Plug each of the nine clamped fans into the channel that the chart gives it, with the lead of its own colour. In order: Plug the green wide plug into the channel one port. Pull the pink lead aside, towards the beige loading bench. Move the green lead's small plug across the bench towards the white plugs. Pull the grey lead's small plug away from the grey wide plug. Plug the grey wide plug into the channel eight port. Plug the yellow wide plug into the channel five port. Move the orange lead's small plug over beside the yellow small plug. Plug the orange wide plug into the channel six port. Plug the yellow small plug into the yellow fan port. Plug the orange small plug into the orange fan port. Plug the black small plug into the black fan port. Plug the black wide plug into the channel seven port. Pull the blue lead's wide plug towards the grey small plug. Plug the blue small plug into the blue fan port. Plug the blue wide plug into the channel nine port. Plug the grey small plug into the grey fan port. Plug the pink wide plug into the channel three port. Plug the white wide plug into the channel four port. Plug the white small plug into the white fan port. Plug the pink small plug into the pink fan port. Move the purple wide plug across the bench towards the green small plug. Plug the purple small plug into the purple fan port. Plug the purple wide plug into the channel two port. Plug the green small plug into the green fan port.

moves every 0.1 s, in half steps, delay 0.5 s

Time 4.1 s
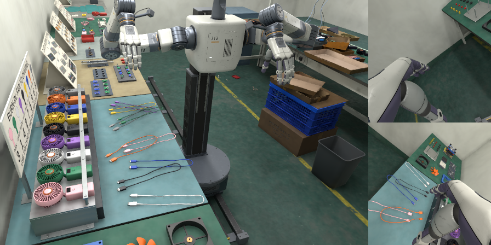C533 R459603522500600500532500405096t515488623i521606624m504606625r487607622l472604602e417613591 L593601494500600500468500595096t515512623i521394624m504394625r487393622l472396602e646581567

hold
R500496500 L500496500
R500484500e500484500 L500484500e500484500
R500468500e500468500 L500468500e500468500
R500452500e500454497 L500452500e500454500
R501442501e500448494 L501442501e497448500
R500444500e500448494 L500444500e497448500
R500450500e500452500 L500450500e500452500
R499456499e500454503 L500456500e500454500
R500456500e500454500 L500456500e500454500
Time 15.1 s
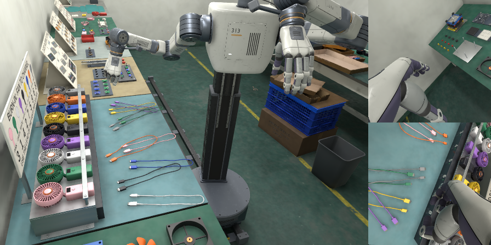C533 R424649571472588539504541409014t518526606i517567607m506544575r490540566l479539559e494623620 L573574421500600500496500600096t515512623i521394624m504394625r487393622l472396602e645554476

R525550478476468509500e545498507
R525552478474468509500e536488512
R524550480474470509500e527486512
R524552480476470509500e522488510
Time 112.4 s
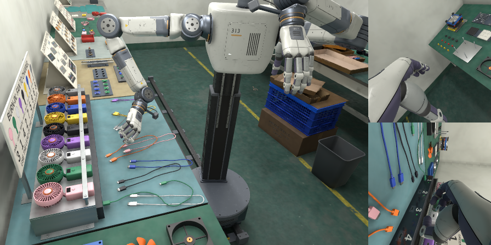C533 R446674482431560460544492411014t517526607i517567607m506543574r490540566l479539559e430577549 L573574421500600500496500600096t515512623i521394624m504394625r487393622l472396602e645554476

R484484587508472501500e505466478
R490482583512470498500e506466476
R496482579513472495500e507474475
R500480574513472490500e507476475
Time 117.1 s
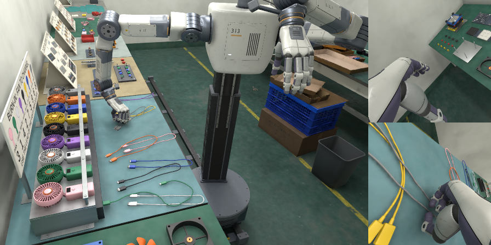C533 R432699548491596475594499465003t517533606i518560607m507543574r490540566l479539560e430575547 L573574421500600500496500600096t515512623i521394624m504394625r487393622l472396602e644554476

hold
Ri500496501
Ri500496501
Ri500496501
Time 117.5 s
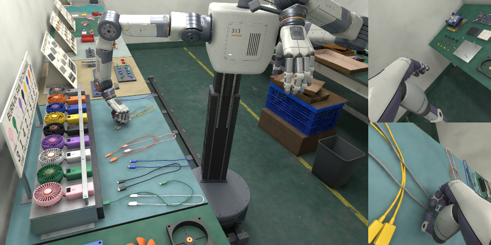C533 R432699548491597476594500466003t517533606i518560607m507543574r490540566l479539560e430575547 L573574421500600500496500600096t515512623i521394624m504394625r487393622l472396602e644554476

Rt500501500i500495501
Rt500503500
Rt500504500i500495500
Rt500504500
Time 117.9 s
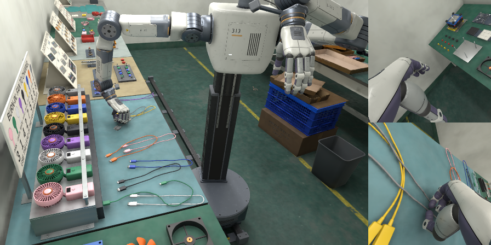C533 R433699548491597476594500466000t517538607i518557607m507543574r490540566l479539560e430575547 L574574421500600500496500600096t515512623i521394624m504394625r487393622l472396602e644554476

Rt500504500i500499500
Rt500504500
Rt500505499i500499500
Rt500500499
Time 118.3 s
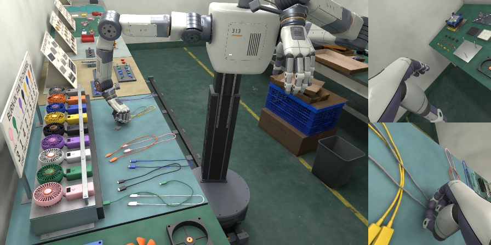C533 R433698548491597476594500465000t517540607i519555608m507543574r490540566l479539560e430575547 L574574421500600500496500600096t515512623i521394624m504394625r487393622l472396602e644554476

Rt501502497i501496498m500500499r500500499l500500499
Rt501505496i501493497m500500497r500500497l501500497
Rt501506496i501493497
Rm500500497r500500497l501501497
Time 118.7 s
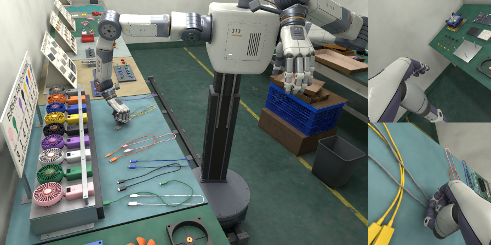C533 R433698548491597476594500465000t517543607i518557608m507543574r490540566l479539560e430575547 L573574421500600500496500600096t515512623i521394624m504394625r487393622l472396602e644554476

Rm500500497r500500497l501500497
Rm500500497r500500497l501500498
Rm500500497r500500497l500500498
Rm500500497r500500497l500500498
Rm500500497l500500498
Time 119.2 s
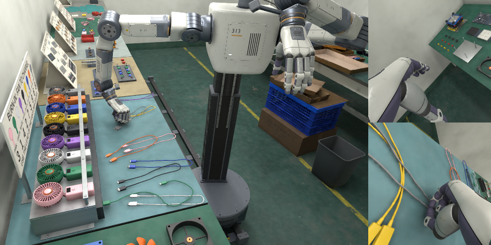C533 R433699548491597476594500465000t517543606i519557607m507543572r490540564l479539557e430575547 L573574421500600500496500600096t515512623i521394624m504394625r487393622l472396602e644554476

R494502504m500500497r500501498l500501498
R494496504m500500497
R495490502m500501498r500501498
R500482500r499501499l500501499
R501470498t501504497i501495498m500501499
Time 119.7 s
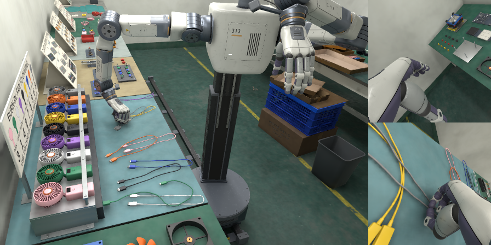C533 R433699548491597476594500465000t517543606i519557607m507544567r490540559l479539554e430575547 L573574421500600500496500600096t515512623i521394624m504394625r487393622l472396602e644554476

R503462499t501503498i501497499m500500501r500502500l500501500
R500472500m500500502r500501501l500500501
Ri500497499m500500503r500500502l500500502
hold
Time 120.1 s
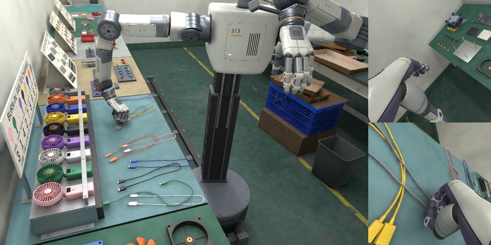C533 R432698548491597476594500465000t517543606i519556607m507544563r490541557l479540552e430575547 L573574421500600500496500600096t515512623i521394624m504394625r487393622l472396602e644554476

Rl501499501
Rr500500501
Rm500499501
R502492501
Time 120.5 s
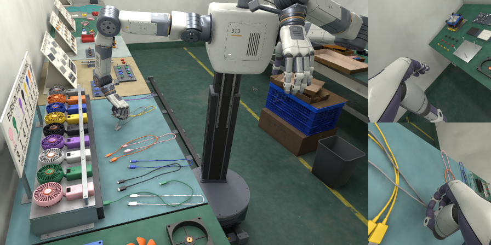C533 R432692548491597476594501466000t518542606i519556608m507544564r490543557l478541552e431570543 L573574421500600500496500600096t515512623i521394624m504394625r487393622l472396602e644554476

R506470511500502500500
R511446524
R516430538500502500500
R521424542498504499500
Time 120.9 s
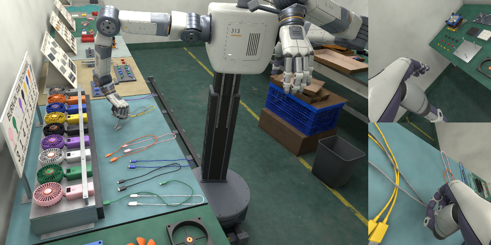C533 R432692549491597476594500466000t517542606i519556608m507545566r490542559l479540553e431570543 L573573421500600500496500600096t515512623i521394624m504394625r487393622l472396602e644554476

R523420547498508499500t501504498
R525422548500512500500t501505497i501496498m500501499r500500499l500501499
R525422548501512498500t501506497i501495498m500501498r500501498
R527424549501510498500i501495497m500501498l500501498
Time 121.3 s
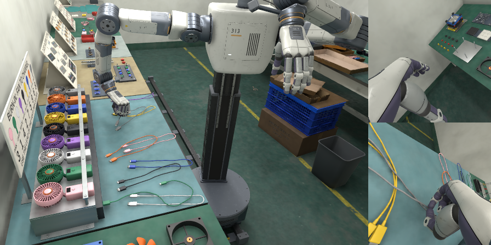C533 R433687551491597476594500465000t517542606i519556608m507544567r490542559l479540553e432566541 L573574421500600500496500600096t515512623i521394624m504394625r487393622l472396602e644554476

R527422549500508500500t501507496i501494497m500500498r500501498
R527422549500508500500m500500498
R527424549500508500500
R528426551501510498500
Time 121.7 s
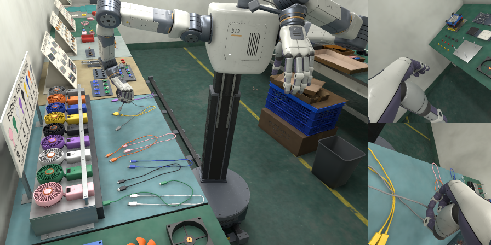C533 R437672559489596476592500460000t517542607i519555608m507544566r490542559l479540553e434558535 L573574421500600500496500600096t515512623i521394624m504394625r487393622l472396602e644554476

R534434556499510497500r500500499
R543446562499510497500
R554472565500512500500
R562496564500512500500
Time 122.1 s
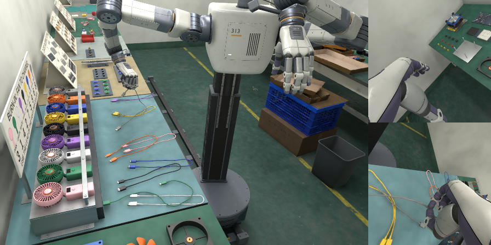C533 R442657568488597477589501454000t517542607i519555608m507545564r490543557l478541551e436554531 L573574421500600500496500600096t515512623i521394624m504394625r487393622l472396602e644554476

R567520562500512500500t501505497i501496498
R568534560500510500500t501503498i500498499
R567542556501510498500m500500502r500500501l500500501
R567542556501510498500r500499502l500499502
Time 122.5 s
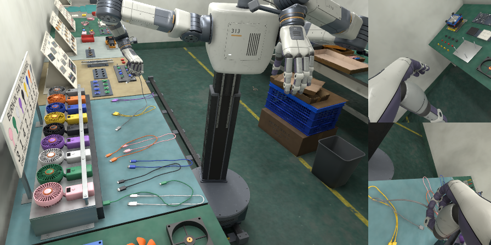C533 R449644579487597478586500449000t517542607i519555608m507545563r490543556l478541551e436554532 L573574420500600500496500600096t515512623i521394624m504394625r487393622l472396602e644554476

R566542555500510500500m500500503r500499502
R563546556500512500500r500499502
R556554557500516500500l501500501
R544562554500520500500
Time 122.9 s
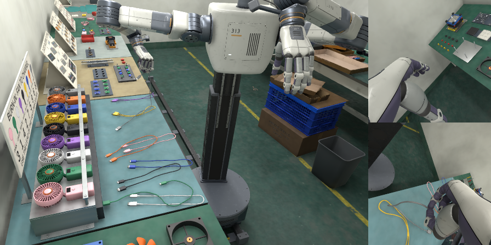C533 R461646591485596479582500442000t517542607i519555608m507545563r490543556l478541551e432564542 L573574421500600500496500600096t515512623i521394624m504394625r487393622l472396602e644554476

R533572549502522501500
R520580544503524499500t501504497i500497498
R504586537500528500500t501505497i501496498m500500499r499501499l500500499
R488586532500530500500m500500498r499501498l500501498
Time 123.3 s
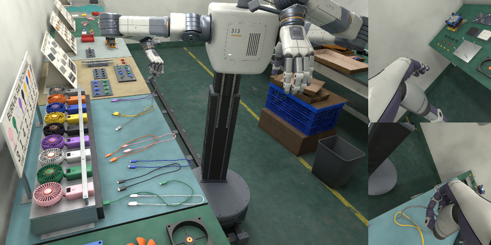C533 R473654602483596479577500436000t517542607i519555608m507545566r490542558l478540553e430579556 L573574421500600500496500600096t515512623i521394624m504394625r487393622l472396602e644554476

R470582524502530501500t502506497i501495498
R453576512502528501500t502507496i501494497m500500498r500501498
R437570499502526501500
R428558490502524501500l500500499
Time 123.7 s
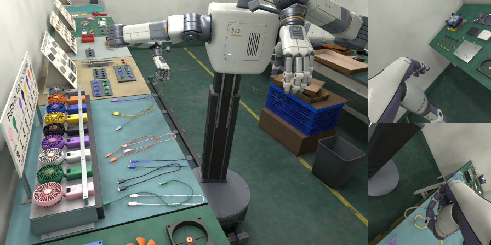C533 R480667612481597482567500426000t517542607i519555608m507545566r490541559l479541554e434593570 L573574421500600500496500600096t515512623i521394624m504394625r487393622l472396602e644554476

R422548479502522501500r500500499
R420540469500518500500
R419536460499514502500i501495497m500501499
R426528459501512503500t501505497i500497498
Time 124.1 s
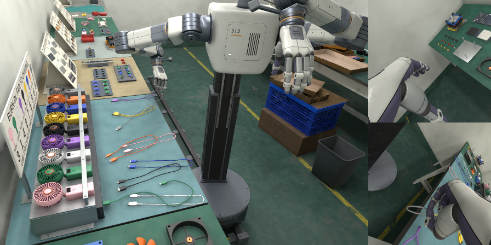C533 R475683617478597486552499414000t517542607i519555608m507545564r490543557l478542552e439602578 L573573421500600500496500600096t515512623i521394624m504394625r487393622l472396602e644554476

R438520462502510501500t501503498i500498499m500500501r500500501l501500501
R454512471500506500500m500499503r500499502l501499502
R476506485r500499502
Rm499499502r500499502l500499502
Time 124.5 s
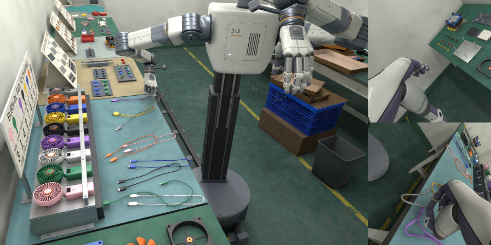C533 R459694612477597490538499407000t517542607i519555608m507545563r490543556l478542551e438603575 L573574421500600500496500600096t515512623i521394624m504394625r487393622l472396602e644554476

hold
Rm500500501
hold
hold
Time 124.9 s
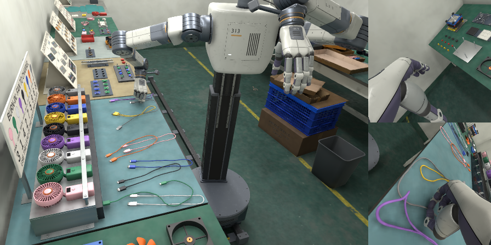C533 R448698606476597492533500405000t517542607i519555608m507545564r490542557l478541552e437601572 L573574421500600500496500600096t515512623i521394624m504394625r487393622l472396602e644554476

R500502500
hold
R500504500t501501499i500500499m500500502r500500501l501500501
R500502500t500493501i499506500m500501503r500500503l500500503
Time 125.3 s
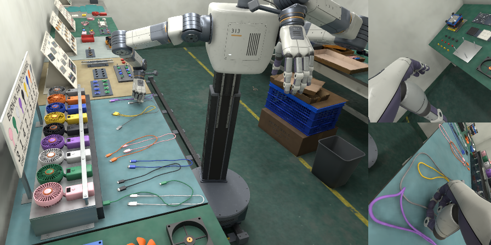C533 R447698606475597491532500405000t517542607i519555608m506544566r490541559l478540554e436601572 L573574421500600500496500600096t515512623i521394624m504394625r487393622l472396602e644554476

Rt500486500i498511500m500501504r500500504l500500503
Rt500486499i498511501m499501504r500500504l500500503
Rt501487500i499509500r500500502
Rt500494500i499506500m500500502r500500502l500500502
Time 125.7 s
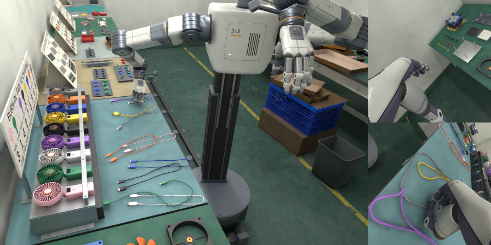C533 R447698606475597491532500405000t517542607i519555608m507544566r490541559l478540554e437601572 L573574421500600500496500600096t515512623i521394624m504394625r487393622l472396602e644554476

Rt500498501
Rt500501500m500499501r500499501
Rt500501500i500501501m500499502r500499501l501499501
hold
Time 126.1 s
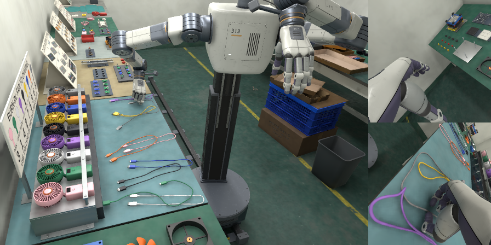C533 R447699606475597491532500405009t517531606i518565607m506545571r490541563l478540557e437601572 L573574421500600500496500600096t515512623i521394624m504394625r487393622l472396602e644554476

Ri500500501
hold
Ri500499501
hold
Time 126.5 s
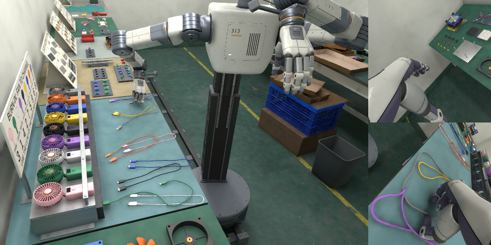C533 R447699606475597491532500405016t517526606i517570607m506545573r490541565l478540559e437601572 L573574421500600500496500600096t515512623i521394624m504394625r487393622l472396602e644554476

R502498501i500499501
R506478501i500499501
R513450499
R511424481498492504500
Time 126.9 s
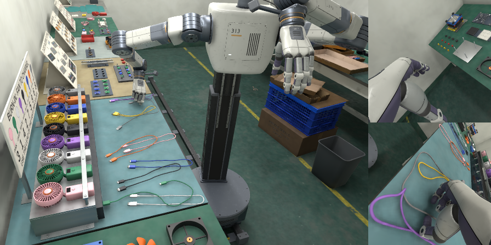C533 R447699606475597491532500405015t517526606i517569607m506544574r490540566l479539560e437601572 L573574421500600500496500600096t515512623i521394624m504394625r487393622l472396602e644554476

R502410460495484507500i500499499
R491408435492478509500
R484416421490474509500
R479436412489472510500
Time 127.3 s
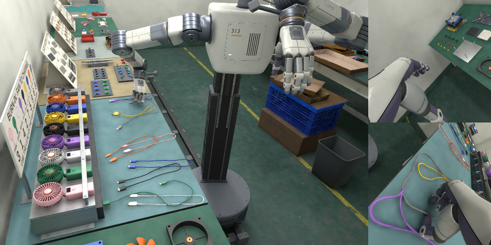C533 R448697606476597491532500405015t517526606i517568608m506544574r490540566l479539560e436600571 L573574421500600500496500600096t515512623i521394624m504394625r487393622l472396602e644554476

R477458412488468512500
R477478412487466514500
R476490409485464513500
R475498406485464513500
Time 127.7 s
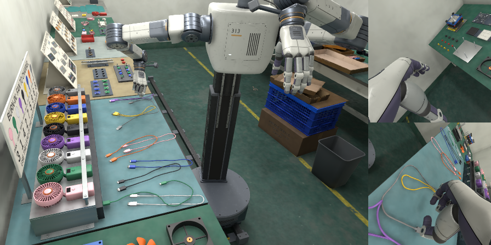C533 R449681599473595487540499408014t517526606i517568608m506544574r490540566l479539560e432589563 L573574421500600500496500600096t515512623i521394624m504394625r487393622l472396602e644554476

R475500406485464513500
R478504414487464514500
R480510421487466514500
R480524417488470512500
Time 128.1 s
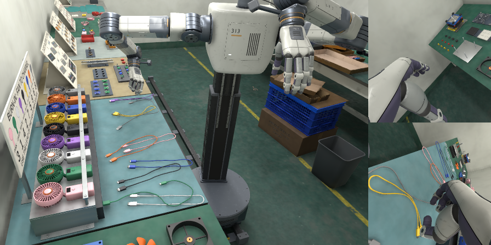C533 R445672582469591474558497419014t517526606i517567608m506544574r490540566l479539560e430577552 L573574421500600500496500600096t515512623i521394624m504394625r487393622l472396602e644554476

R476540409489474510500
R477548413492476509500
R483544434494480508500
R491528461496488505500
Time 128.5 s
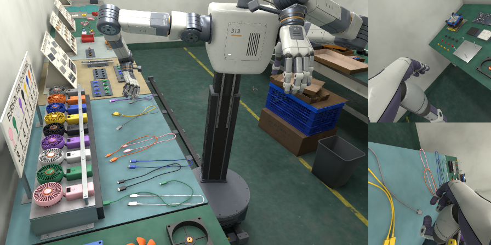C533 R440671563469585459576496435014t517526606i517567608m506544574r490540566l479539560e431569545 L573574421500600500496500600096t515512623i521394624m504394625r487393622l472396602e644554476

hold
R501502498
hold
hold
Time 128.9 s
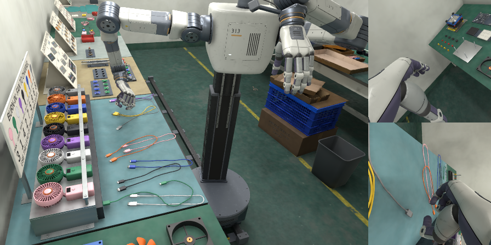C533 R436678546471580447587499451014t517526606i517567608m506544574r490540566l479539560e431567544 L573574421500600500496500600096t515512623i521394624m504394625r487393622l472396602e644554476

hold
hold
R499500502
hold
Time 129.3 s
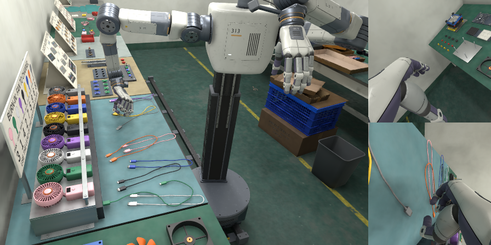C533 R435681541472578444590500456014t517526606i517567608m506544574r490540566l479539560e431568545 L573574421500600500496500600096t515512623i521394624m504394625r487393622l472396602e644554476

hold
hold
R497524497
R494548493502500501500
R494570489
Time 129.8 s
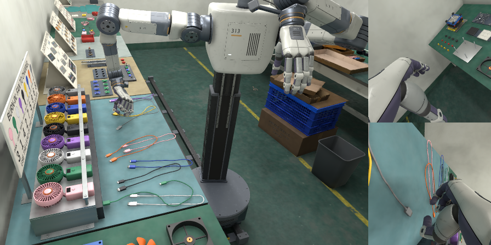C533 R435681541472578444590500455014t517526606i517567608m506544574r490540566l479539560e431568545 L573574421500600500496500600096t515512623i521394624m504394625r487393622l472396602e644554476

R492572488503500499500
R494564489
R493548491
R498528495
hold
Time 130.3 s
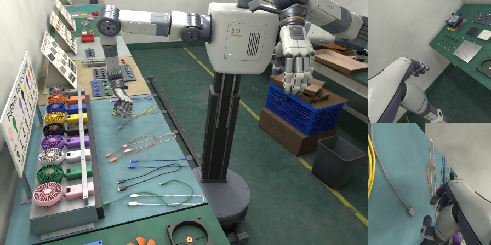C533 R434685541472578444590500456014t517526606i517567608m506544574r490540566l479539560e431571547 L573574421500600500496500600096t515512623i521394624m504394625r487393622l472396602e644554476

hold
Ri500501501
Rt501500501i500501502
Rt501504501i500496501
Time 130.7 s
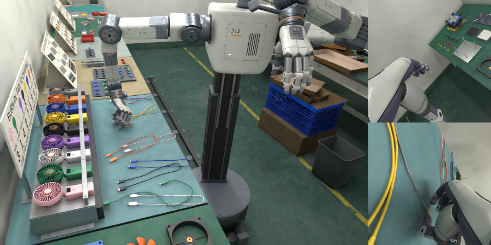C533 R433698539473579445590500456014t517526606i517567608m506544574r490540566l479539560e430581551 L573574421500600500496500600096t515512623i521394624m504394625r487393622l472396602e644554476

hold
Rt501504501
Rt501503500i500496501
Rt501503500i500496501
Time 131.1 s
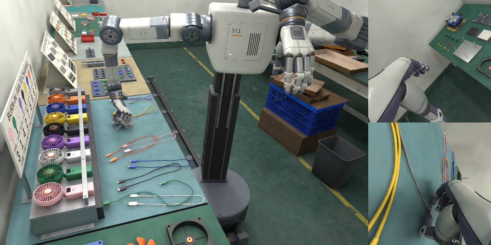C533 R433698539473579445590500456014t517526606i517567607m506544574r490540566l479539560e431581552 L573574421500600500496500600096t515512623i521394624m504394625r487393622l472396602e644554476

Rt501499500i500496501
Rt501497500i501495500
R495508502
hold
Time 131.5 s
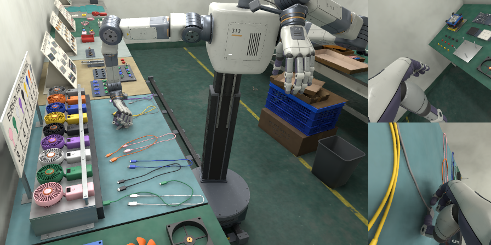C533 R433698538473579445590500456010t516529606i517566607m506544574r490540566l479539560e431581551 L574574421500600500496500600096t515512623i521394624m504394625r487393622l472396602e644554476

Rt501503499i501497499
Rt501509497i501492497m500500497r500500498l500500498
Rt502514495i503487494r500500497
R495502502t502513495i503486494m500500497r500500497l501500497
R497490503m500500497r500500497
R496476505t501512494i501487494m500500497r500500497l501501497
R497462501t501513493i501486493m500500497r500500497
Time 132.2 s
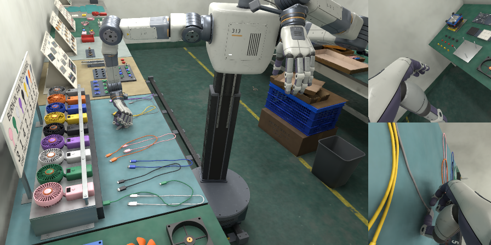C533 R434698538473579445590499456010t517528606i518564607m506544574r490540566l479539560e431581551 L574574421500600500496500600096t515512623i521394624m504394625r487393622l472396602e644554476

R500462500t501510495i501490495m500500497r500500497l500500498
Rt500505497i501494497m500500497r500501497l500500498
R502492501i499494497m500500497l500500498
Rm500500497r500501498l500501498
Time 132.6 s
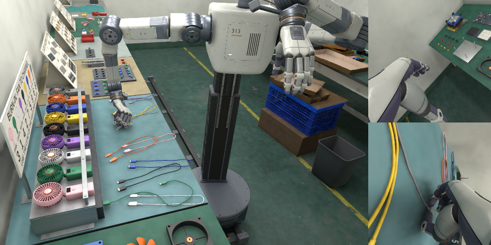C533 R433698538473579445590500455003t518534605i520561607m506544570r490540562l479539557e430581551 L573574421500600500496500600096t515512623i521394624m504394625r487393622l472396602e644554476

hold
hold
Rt500506497i501493497m500501499r499501499l500501499
hold
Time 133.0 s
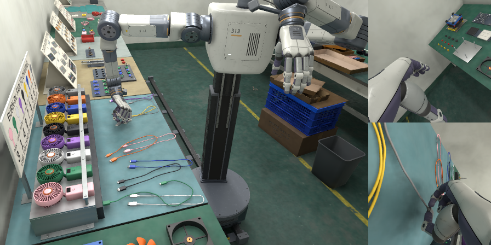C533 R433691539473579445590500455003t518534606i519560607m506544566r490540559l479540554e430575549 L573574421500600500496500600096t515512623i521394624m504394625r487393622l472396602e644554476

hold
hold
hold
R506478511500504500500t500508497i501492497r500501500
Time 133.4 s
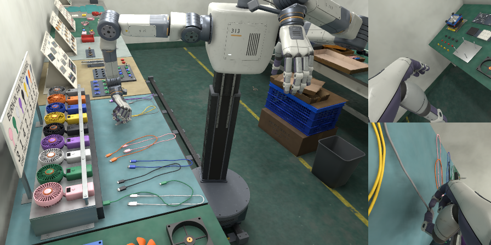C533 R433691539473579445590500456003t518534605i518560607m506544563r490541557l479541552e430575549 L573573421500600500496500600096t515512623i521394624m504394625r487393622l472396602e644554476

R516454524500510500500i502492496
R524426539500514500500t501509496i502491496
R532414547498516499500i502491495
R534404552498516499500
